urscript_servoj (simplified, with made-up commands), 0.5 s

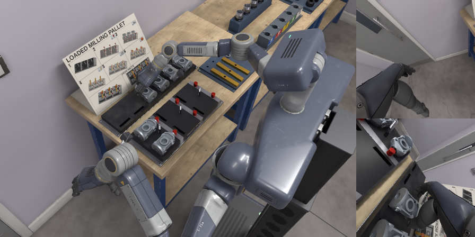R joints 27 77 -91 52 110 -49 -78, 660 -109 59, 34 -4 -94, 10 99 0, 67, tips 15 6 124, 24 88 126, 6 87 126, -10 40 66, -21 39 59. L joints 87 87 -60 107 72 -97 31, 403 439 271, -13 7 -99, -93 -35 10, 96, tips 15 12 123, 21 -106 124, 4 -106 125, -13 -107 122, -28 -104 102. Torso joints 615. Base. Camera -4 662 1215, 31 -50 -81, -83 -56 3
right: servoj([0.4751, 1.3451, -1.5935, 0.9043, 1.9183, -0.8566, -1.3697])
right: rq_move(77)
right: set_thumb([0.015, 0.006, 0.124])
right: set_index([0.024, 0.088, 0.126])
right: set_middle([0.006, 0.087, 0.126])
right: set_ring([-0.010, 0.040, 0.066])
right: set_little([-0.021, 0.039, 0.059])
left: servoj([1.5184, 1.5127, -1.0469, 1.8656, 1.2524, -1.7015, 0.5347])
left: rq_move(0)
left: set_thumb([0.015, 0.012, 0.123])
left: set_index([0.021, -0.106, 0.124])
left: set_middle([0.004, -0.106, 0.125])
left: set_ring([-0.013, -0.107, 0.122])
left: set_little([-0.028, -0.104, 0.102])
set_torso([0.615])
set_base([0.000, 0.000, 0.0000])

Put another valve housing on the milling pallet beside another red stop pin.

right: servoj([0.4665, 1.3095, -1.6008, 0.8785, 1.9202, -0.8340, -1.4038])
right: rq_move(119)
right: set_thumb([0.015, 0.013, 0.124])
right: set_index([0.024, 0.080, 0.126])
right: set_middle([0.006, 0.077, 0.126])
set_base([0.000, 0.000, 0.0002])
